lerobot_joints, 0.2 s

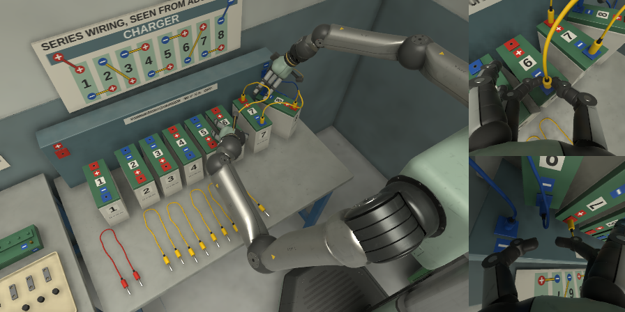R joints 86 10 -103 44 -43 8 -2, 809 -34 986, 44 36 -82, -66 75 -3, 25, tips 0 -22 129, 23 102 129, 0 20 130, -23 102 129. L joints 19 24 -6 89 -55 -31 117, 679 184 932, 64 -47 -60, -66 -74 -12, 9, tips 0 15 144, 23 -77 145, 0 -12 146, -23 -78 145. Torso joints 812. Base. Camera 4 614 1918, 48 -31 -82, -51 -86 2
{"right_j1.pos": 86.2, "right_j2.pos": 9.5, "right_j3.pos": -102.7, "right_j4.pos": 43.7, "right_j5.pos": -43.1, "right_j6.pos": 7.6, "right_j7.pos": -1.7, "right_grip.pos": 20, "right_thumb_x.pos": 0.0, "right_thumb_y.pos": -22.2, "right_thumb_z.pos": 129.2, "right_index_x.pos": 23.0, "right_index_y.pos": 102.4, "right_index_z.pos": 129.4, "right_middle_x.pos": 0.0, "right_middle_y.pos": 20.1, "right_middle_z.pos": 130.2, "right_ring_x.pos": -23.0, "right_ring_y.pos": 102.3, "right_ring_z.pos": 129.3, "left_j1.pos": 19.3, "left_j2.pos": 23.7, "left_j3.pos": -6.3, "left_j4.pos": 89.3, "left_j5.pos": -54.8, "left_j6.pos": -31.2, "left_j7.pos": 117.1, "left_grip.pos": 7, "left_thumb_x.pos": 0.0, "left_thumb_y.pos": 14.7, "left_thumb_z.pos": 144.1, "left_index_x.pos": 23.0, "left_index_y.pos": -77.4, "left_index_z.pos": 144.8, "left_middle_x.pos": 0.0, "left_middle_y.pos": -11.9, "left_middle_z.pos": 146.0, "left_ring_x.pos": -23.0, "left_ring_y.pos": -77.8, "left_ring_z.pos": 145.5, "t1.pos": 812.2, "forward.pos": 0.0, "left.pos": 0.0, "turn_left.pos": 0.0}

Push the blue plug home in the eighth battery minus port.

{"right_j1.pos": 84.4, "right_j2.pos": 8.6, "right_j3.pos": -103.2, "right_j4.pos": 41.3, "right_j5.pos": -41.2, "right_j6.pos": 8.0, "right_j7.pos": -2.8, "right_grip.pos": 20, "right_thumb_x.pos": 0.0, "right_thumb_y.pos": -22.1, "right_thumb_z.pos": 129.1, "right_index_x.pos": 23.0, "right_index_y.pos": 102.4, "right_index_z.pos": 129.5, "right_middle_x.pos": 0.0, "right_middle_y.pos": 20.4, "right_middle_z.pos": 130.3, "right_ring_x.pos": -23.0, "right_ring_y.pos": 102.3, "right_ring_z.pos": 129.4, "left_j1.pos": 19.3, "left_j2.pos": 23.7, "left_j3.pos": -6.6, "left_j4.pos": 88.3, "left_j5.pos": -54.4, "left_j6.pos": -31.4, "left_j7.pos": 116.4, "left_grip.pos": 0, "left_thumb_x.pos": 0.0, "left_thumb_y.pos": -6.4, "left_thumb_z.pos": 134.1, "left_index_x.pos": 23.0, "left_index_y.pos": -77.4, "left_index_z.pos": 144.7, "left_middle_x.pos": 0.0, "left_middle_y.pos": 20.2, "left_middle_z.pos": 126.7, "left_ring_x.pos": -23.0, "left_ring_y.pos": -78.4, "left_ring_z.pos": 144.7, "t1.pos": 811.7, "forward.pos": -0.1, "left.pos": 0.0, "turn_left.pos": 0.0}
